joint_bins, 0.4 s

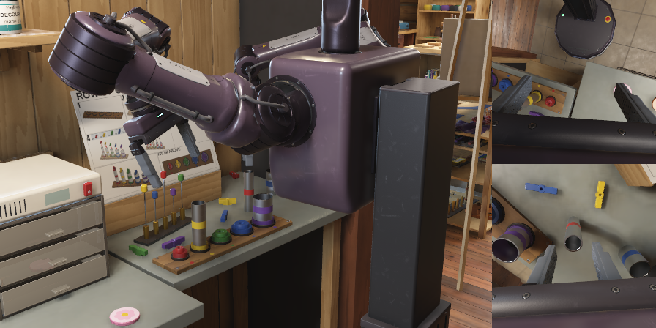R joints 119 46 -132 92 -70 19 -95, 522 -308 157, 0 0 -100, 73 -68 0, 46. L joints 154 63 -130 133 -77 52 160, 297 199 302, -26 -27 -93, -8 96 -26, 110. Torso joints 809. Base. Camera -532 1008 654, 60 -75 -29, -78 -63 -1

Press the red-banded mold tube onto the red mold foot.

119 130 127 128 136 121 127 107 128 128 128 128 128 128 128 255 128 128 128 128
